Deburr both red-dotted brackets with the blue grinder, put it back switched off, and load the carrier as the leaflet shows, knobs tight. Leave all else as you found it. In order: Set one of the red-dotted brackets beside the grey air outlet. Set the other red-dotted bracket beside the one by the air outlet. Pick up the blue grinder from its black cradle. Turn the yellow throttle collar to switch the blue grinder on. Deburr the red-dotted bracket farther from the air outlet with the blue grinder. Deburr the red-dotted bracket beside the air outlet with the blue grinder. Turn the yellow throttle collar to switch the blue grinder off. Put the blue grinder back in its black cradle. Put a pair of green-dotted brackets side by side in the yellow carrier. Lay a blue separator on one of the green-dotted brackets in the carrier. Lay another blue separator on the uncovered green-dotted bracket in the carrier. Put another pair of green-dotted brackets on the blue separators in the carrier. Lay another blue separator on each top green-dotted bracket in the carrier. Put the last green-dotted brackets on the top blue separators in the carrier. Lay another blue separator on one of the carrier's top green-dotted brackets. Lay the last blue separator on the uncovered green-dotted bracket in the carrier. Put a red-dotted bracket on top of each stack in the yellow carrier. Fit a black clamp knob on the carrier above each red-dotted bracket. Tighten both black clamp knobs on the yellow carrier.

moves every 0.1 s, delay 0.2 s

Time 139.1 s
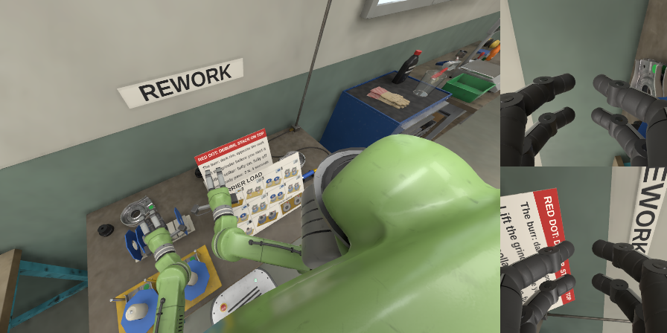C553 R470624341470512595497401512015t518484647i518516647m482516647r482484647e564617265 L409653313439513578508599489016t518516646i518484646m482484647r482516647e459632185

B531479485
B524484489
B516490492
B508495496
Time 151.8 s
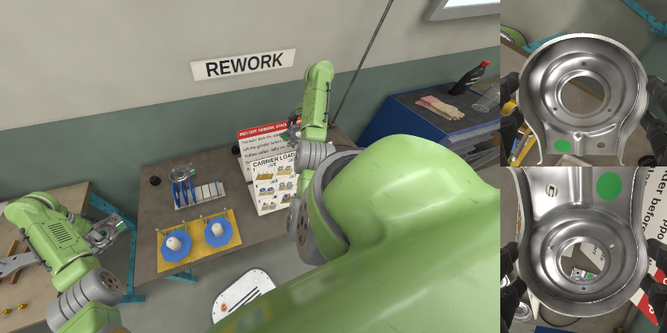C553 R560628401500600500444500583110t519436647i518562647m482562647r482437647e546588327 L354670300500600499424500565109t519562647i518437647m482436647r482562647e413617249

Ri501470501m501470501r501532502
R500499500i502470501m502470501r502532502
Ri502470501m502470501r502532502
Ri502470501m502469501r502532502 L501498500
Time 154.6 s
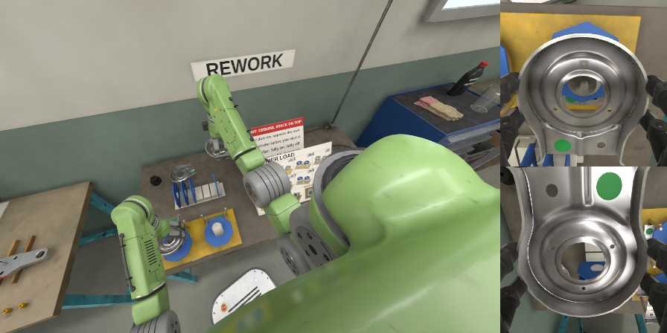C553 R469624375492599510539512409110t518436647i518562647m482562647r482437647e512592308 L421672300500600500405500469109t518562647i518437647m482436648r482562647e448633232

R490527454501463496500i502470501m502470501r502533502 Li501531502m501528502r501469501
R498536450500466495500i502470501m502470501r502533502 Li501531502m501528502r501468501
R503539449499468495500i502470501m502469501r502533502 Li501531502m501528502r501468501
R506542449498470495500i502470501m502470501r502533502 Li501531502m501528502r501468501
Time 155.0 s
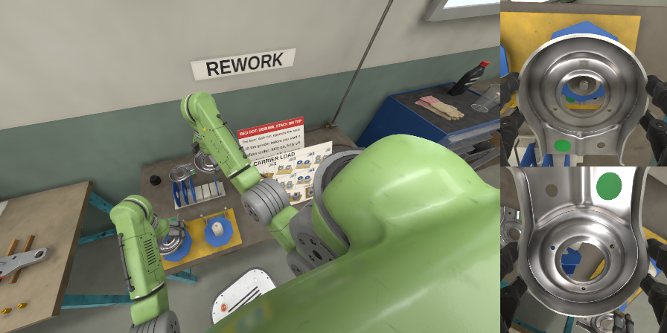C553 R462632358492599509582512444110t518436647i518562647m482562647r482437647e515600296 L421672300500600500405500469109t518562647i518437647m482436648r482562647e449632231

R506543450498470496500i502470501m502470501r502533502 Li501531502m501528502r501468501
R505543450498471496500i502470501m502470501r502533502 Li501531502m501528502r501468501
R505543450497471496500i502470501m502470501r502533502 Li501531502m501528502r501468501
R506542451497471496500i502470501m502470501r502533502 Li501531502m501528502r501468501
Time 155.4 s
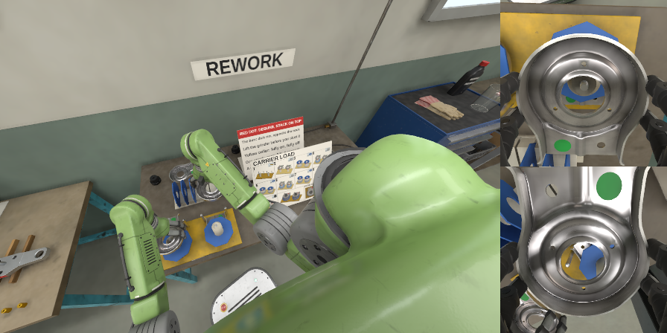C553 R463650337496600506599505486110t518436647i518562647m482562647r482437647e523609283 L421672300500600500405500469109t518562647i518437647m482436648r482562647e448632232

R505539457497475497500i502470501m502470501r502533502 Li501531502m501528502r501468501
R504533466498481499500i502470501m502470501r502533502 Li501531502m501528502r501468501
R503522479498488500500i502470501m502470501r502533502 Li501531502m502528502r501468501
Ri502470501m502470501r502533502 Li502531502m502528502r501468501
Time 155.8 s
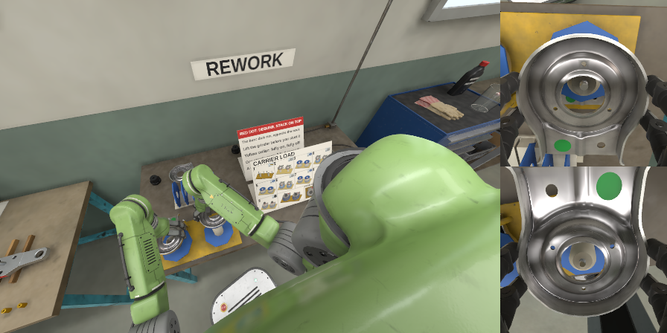C552 R465668319500600501597500524110t518436647i518562647m482562647r482437647e531614276 L421672300500600500405500469109t518562647i518437647m482436648r482562647e448632232

Ri502470501m502470501r502533502 Li502531502m502528502r502468501
R500498500i502470501m502470501r502533502 Li502531502m502528502r502468501
Ri502470501m502470501r502533502 Li502531502m502528502r502468501
Ri502470501m502470501r502533502 Li502531502m502528502r502468501
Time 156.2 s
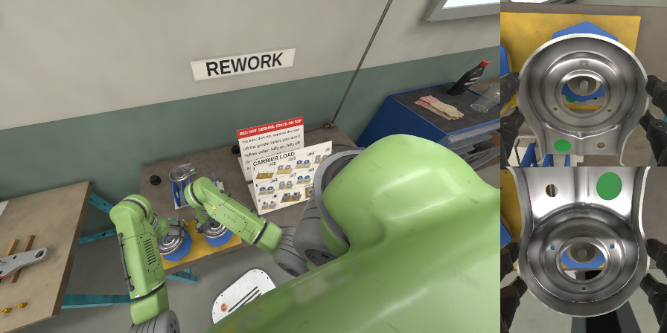C553 R466672315500600500595500531110t518436647i518562647m482562647r482437647e532615275 L420672300500600500405500469109t518562647i518437647m482436648r482562647e448632232

Ri502470501m502470501r502533502 Li502531502m502528502r502468501
R501499499i502470501m502470501r502533502 L502498499i502531502m502528502r502468501
Ri502470501m502470501r502533502 Li502531502m502528502r502468501
Ri502470501m502470501r502533502 Li502531502m502528502r502468501
Ri502470501m502470501r502533502 Li502531502m502528502r502468501
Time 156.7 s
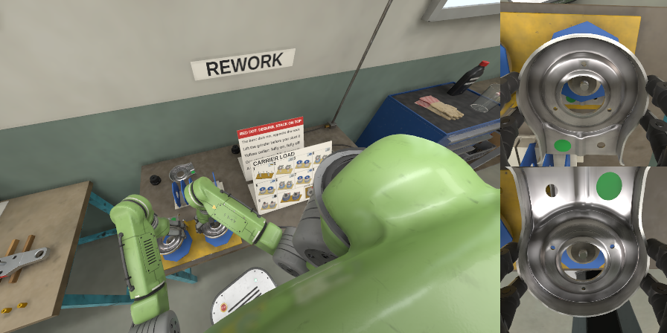C553 R466672315500600500595500531110t518436647i518562647m482562647r482437647e532615275 L421672300500600500405500469109t518562647i518437647m482436648r482562647e448632232

R501498499i502470501m502470501r502533502 Li502531502m502528502r502468501
R501502499i502470501m502470501r502533502 L500503499i502531502m502528502r502468501
R502515498501500500500i502470501m502470501r502533502 L500516499i502531502m502528502r502468501
R502528497i502470501m502470501r502533502 L499528498i502531502m502528502r502468501
R502535498501499500500i502470501m502470501r502533502 L499536498i502531502m502528502r502468501
R501536499i502470501m502470501r502533502 L500536499i502531502m502528502r502468501
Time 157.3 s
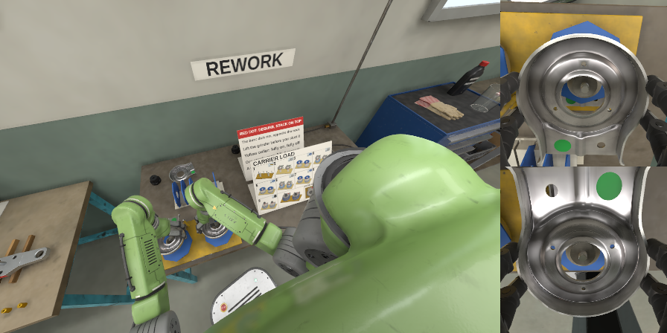C552 R466677315500600500595500531110t518436647i518562647m482562647r482437647e532618275 L421677300500600499405500469109t518562647i518437647m482436648r482562647e449635231

R501535499t499520502i502470501m502470501r502533502 L501534499i502531502m502528502r502468501
R501529499i502470501m502470501r502533502 L501528499i502531502m502528502r502468501
R501515499i502470501m502470501r502533502 L501515499i502531502m502528502r502468501
Ri502470501m502470501r502533502 Li502531502m502528502r502468501
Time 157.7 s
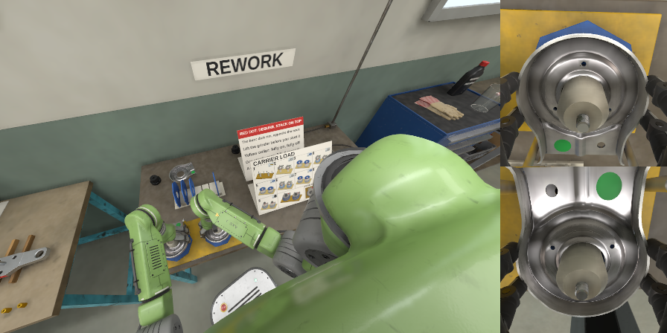C553 R466692315501600500595499532110t518436647i518562647m482562647r482437647e532623275 L420692300500600499405500469109t518562647i518437647m482436648r482562647e450639229

Ri502470501m502470501r502533502 Li502531502m502527502r502468501
R501499499i502470501m502470501r502533502 L501499499i502531502m502528502r502468501
R501500499t499513502i502481502m502480502r502522503 L501500499500500500500t499488501i501521502m501518502r501479502
Rt500503501i500496501m500495501r500505501 Lt500497501i500505501m500504501r500495501
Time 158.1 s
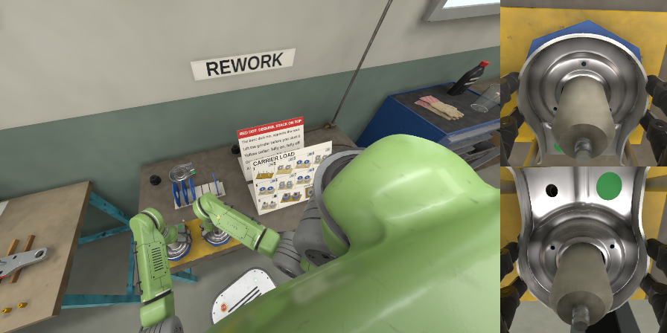C552 R466694315500600501595500532110t518436647i518562647m482562647r482436647e532624275 L420694300500600500405500469109t518562647i518437647m482436647r482563647e449639229

R501495499t500499500i500501500m500501500r500499500 L501495499t500501500i500499500m500499500r500501500
R501484499t500499500i500501500m500501500r500499500 L500484499t500501500i500499500m500499500r500501500
R501473499t500499500i500502500m500502500r500499500 L500473500t500501500i500498500m500498500r500501500
R501471499t500498500i500502500m500503500r500498500 L501471499t500503500i500498500m500498500r500502500
R501476499t500495500i500506500m500506500r500495500 L501475499t500507500i500495500m500495500r500505500
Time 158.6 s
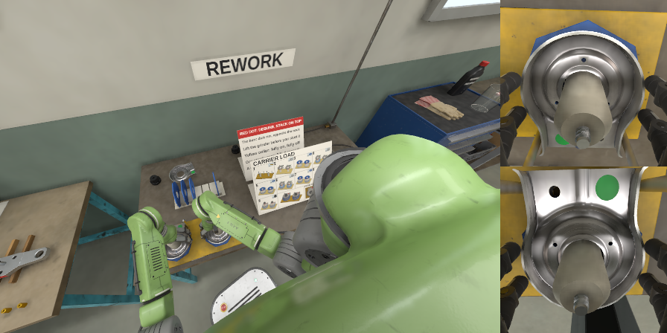C553 R466688315500600501595500532114t518434647i518564647m482564647r482435647e533622275 L420689300500600500405500469113t518564647i518435647m482434647r482564647e449638230

R500486499m500505500 L501486500m500497500r500505500
Rr500497500
Ri500501500m500501500 L500500499i500499500r500502500
hold
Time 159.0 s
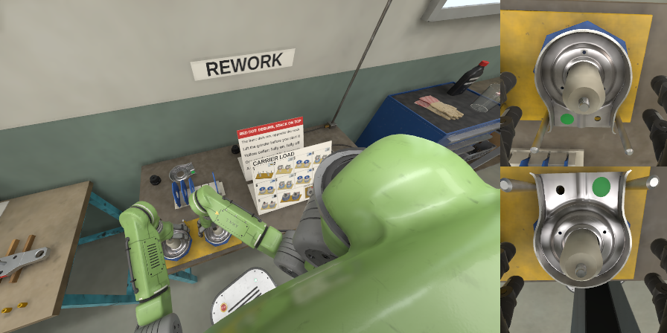C552 R466682315500600501595500532125t518429647i518570647m482570647r482430647e532620275 L420682301500600500405500469125t518571647i518430647m482429647r482570647e449637231

R501499499
R501498501501500500500t500504500i500496500m500496500r500504500 L502498502t500496500i500504500m500503500r500496500
R500495507505500501500t500510500i500491500m500490500r500510500 L502493510t500491500i500509500m500509500r500491500
R499492515509500503500t500511500i500489500m500488500r500512500 L503488520t500489500i500511500m500511500r500489500
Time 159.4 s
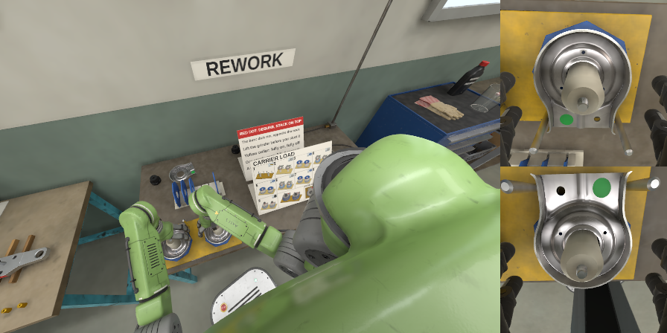C552 R466682315500600501595500532125t518429647i518571647m482570647r482429647e532620275 L420682300500600500405500469126t518571647i518429647m482430647r482571647e449636231

R499488523513500505500t500509500i500489500m500489500r500511500 L504483530t500491499i500511499m500510499r500490499
R499486529516500505500t500506500i500489500m500489500r500511500 L505481535t500494499i500511499m500510499r500490499
R499485532517500506500t500504499i500489500m500489500r500512500 L505479538t500496500i500511500m500511500r500489500
R499487532518501506500t500505499i500489500m500489500r500512500 L506479540t500495500i500513500m500512500r500488500
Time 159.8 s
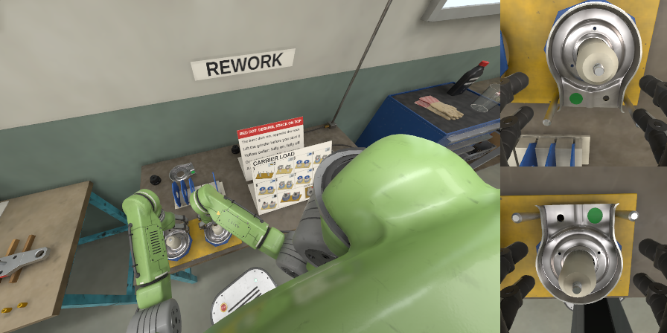C552 R465678323495599515595500532099t518442647i518557647m482556647r482443647e534620274 L421677310500600500405500469099t518558647i518443647m482443647r482558647e447634238

R498490530517501506500t500507500i500489500m500489500r500512500 L506480541t500493500i500513500m500512500r500487500
R498493527516500505500t500508500i500489500m500488500r500512500 L505482542t500492500i500512500m500512500r500488500
R498495525515500505500t500509500i500488500m500488500r500512500 L505486541t500491500i500512500m500512500r500488500
R498497524515500505500t500509500i500488500m500488500r500512500 L505489540t500491500i500512500m500512500r500488500
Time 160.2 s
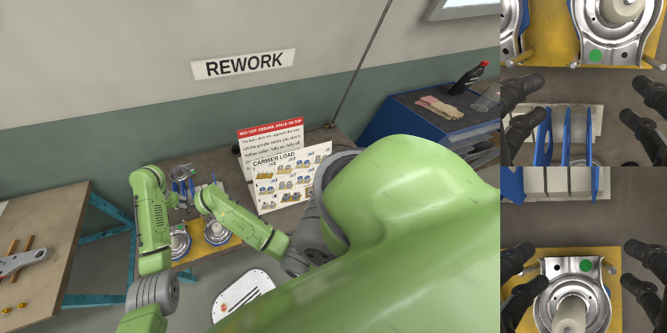C553 R464673338487591540595500531075t518451647i518542647m482541647r482460647e537622272 L424668329500600499405500469073t518549647i518460646m482459647r482541647e443625258

R498498524514500505500t500509500i500488500m500488500r500512500 L505493538t500491500i500512500m500512500r500488500
R499499523513500504500t500510500i500487500m500488500r500512500 L505495537t500490500i500512500m500512500r500488500
R499501522513500504500t500512500i500487500m500487500r500512500 L505497535t500488500i500512500m500512500r500488500
R498503520512500504500t500512500i500489500m500494500r500505500 L504499533t500488500i500506500m500511500r500489500
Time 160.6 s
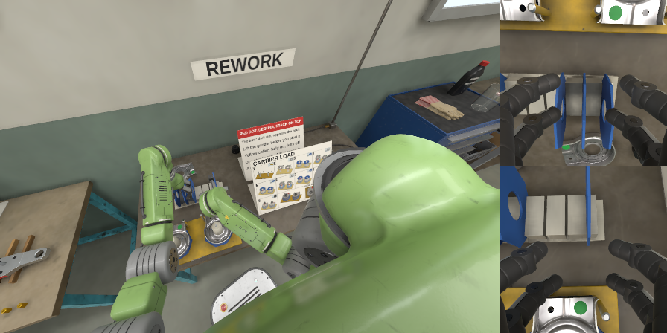C553 R463672349482580557595500531048t518463647i518527647m482526647r482474647e539625271 L426665346500600498405499469047t518537647i518474647m482473647r482527647e442617273

R498506517509500503500t500512500m500494500r500506500 L504501531t500487500i500505500m500505500r500495500
R499507513505500502500t500513500m500496500 L503503527t500487500i500504500m500504500r500496500
R499504506t500503499i500493498m500493498r500507498 L503506521t500497498i500507498m500506498r500494498
Rt500501500i500499500m500498500r500501500 L502508515t500499500i500501500m500501500r500499500
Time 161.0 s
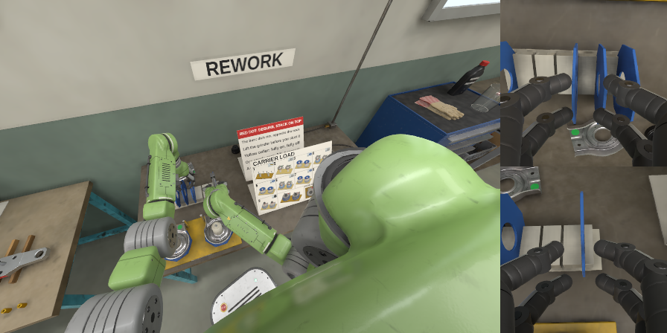C553 R462674358479571567595500531022t518479647i518517647m482518647r482482647e538628271 L428666360500600498405499469023t518521647i518482647m482482647r482518647e442606284

Rt500502499i500499499m500498499r500502499 L501505507t500497499i500502499m500502499r500498499
Rt500510497i500491496m500490496r500510496 Lt500489497i500510496m500511496r500490496
Rt500500501i500502500m500501500r500499500 Lt500484494i500520491m500520491r500480491
Rt500499501i500501501m500501501r500499501 Lt500501502i500496502m500496502r500504502
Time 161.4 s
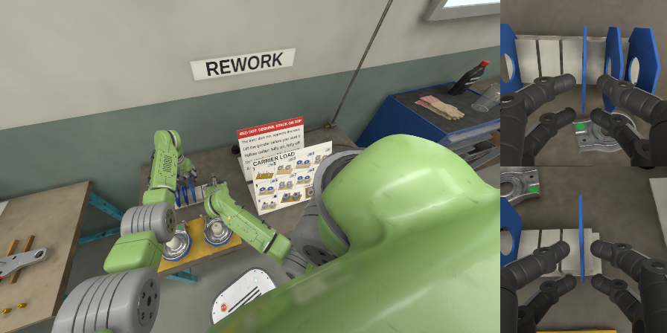C553 R462674358478571567595500531012t518484645i518512645m482512645r482487645e538628270 L428668364500600499405500469012t518515645i518488645m482488645r482512645e442601288

Rt500499501i500506502m500506502r500494502 Lm500490504
Rt500501500r500497501 Lt500506503
L499500498
R499499499
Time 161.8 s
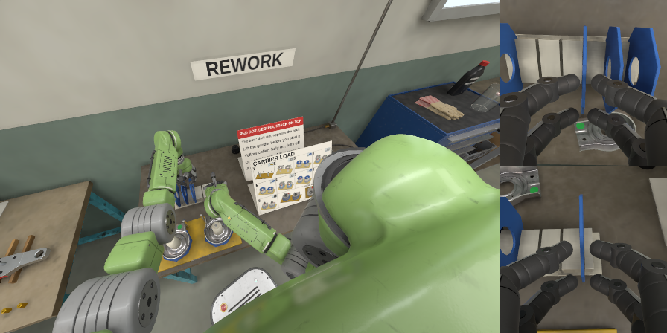C553 R462674358478571567595500531015t518484646i518515646m482515646r482485646e538628271 L428668364500600500405500469014t518515647i518485646m482486646r482515646e442601288

L499499498
R500499499
hold
Rt500501500i500499500 Lt500499500i500501500m500501500r500499500
R498506504t500505500i500496500m500496500r500504500 L501508498t500495500i500505500m500505500r500495500
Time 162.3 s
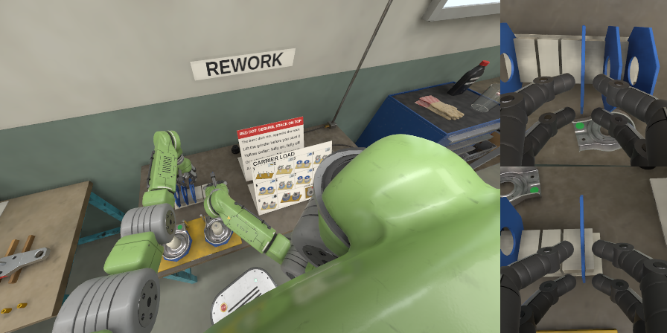C553 R462674358478571567595500531016t518484646i518516646m482516646r482484646e538628271 L428668364500600500405500469016t518516647i518484647m482484647r482516647e442601288

R496514510 L501519498t500495500
R496516511t500505500i500495500m500496500r500504500 L501521498t500495500i500505500m500505500r500494500
R497511508t500505500i500495500m500496500r500504500 L500514499t500495500i500505500m500505500r500494500
R498505504t500505500i500495500m500496500r500504500 L500507498t500495500i500505500m500505500r500494500
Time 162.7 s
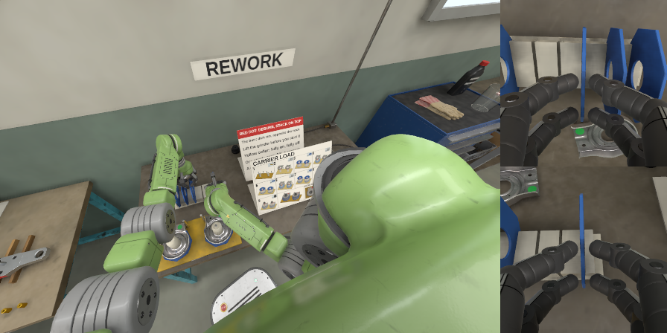C553 R461679362478571567595500531007t518489646i518512646m482512646r482488646e535629273 L428674364500600499405500469006t518510647i518489647m482489647r482511647e442601289

R500502500t500505500i500495500m500496500r500505500 Lt500495500i500505500m500505500r500495500
Rt500499500i500500499m500495500r500505500 Lt500495497i500508496m500508496r500492496
Rt500502499i500498499m500499499r500501499 Lt500489494i500517491m500517491r500483491
Rt500509496i500487495m500489495r500510495 Lt500483490i500526485m500525485r500475485
